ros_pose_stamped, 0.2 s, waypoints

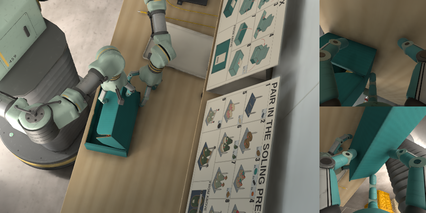R 441 82 212, 0 0 -100, -93 -38 0, 74, tips 0 -45 147, 39 23 147, -39 23 147. L 480 190 48, -14 -40 -91, 43 80 -42, 110, tips 0 64 147, 54 -31 147, -55 -32 146. Base. Camera 842 -336 1593, -16 31 -94, 84 54 4
right_pose: {position: {x: 0.4409, y: 0.0816, z: 0.2124}, orientation: {x: 0.829, y: -0.559, z: 0.001, w: 0.000}}
right_gripper: {position: 0.0739}
right_thumb: {thumb_x: 0.0000, thumb_y: -0.0453, thumb_z: 0.1470}
right_index: {index_x: 0.0386, index_y: 0.0227, index_z: 0.1466}
right_middle: {middle_x: -0.0386, middle_y: 0.0226, middle_z: 0.1465}
left_pose: {position: {x: 0.4804, y: 0.1902, z: 0.0476}, orientation: {x: -0.231, y: -0.949, z: 0.215, w: 0.021}}
left_gripper: {position: 0.1105}
left_thumb: {thumb_x: 0.0000, thumb_y: 0.0637, thumb_z: 0.1468}
left_index: {index_x: 0.0543, index_y: -0.0313, index_z: 0.1467}
left_middle: {middle_x: -0.0547, middle_y: -0.0319, middle_z: 0.1465}
base: {forward: 0.0000, left: 0.0000, turn_left: 0.000}

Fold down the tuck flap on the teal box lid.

right_pose: {position: {x: 0.4195, y: 0.0719, z: 0.1720}, orientation: {x: 0.828, y: -0.558, z: 0.028, w: -0.038}}
right_thumb: {thumb_x: 0.0000, thumb_y: -0.0455, thumb_z: 0.1472}
right_index: {index_x: 0.0382, index_y: 0.0226, index_z: 0.1468}
right_middle: {middle_x: -0.0387, middle_y: 0.0230, middle_z: 0.1465}
left_pose: {position: {x: 0.4844, y: 0.1924, z: 0.0441}, orientation: {x: -0.268, y: -0.942, z: 0.201, w: 0.002}}
left_gripper: {position: 0.1103}
left_index: {index_x: 0.0549, index_y: -0.0310, index_z: 0.1464}
left_middle: {middle_x: -0.0551, middle_y: -0.0321, middle_z: 0.1470}
